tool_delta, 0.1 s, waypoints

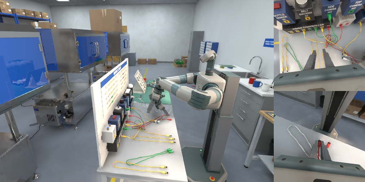R 316 759 1343, 60 79 10, 16 1 -99, 12. L 97 565 1062, -34 94 5, 12 -1 99, 30. Base. Camera 1623, 0 35 94, 100 0 0

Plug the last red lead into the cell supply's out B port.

R515505440498484546488 L500488499501502500500 B500500500
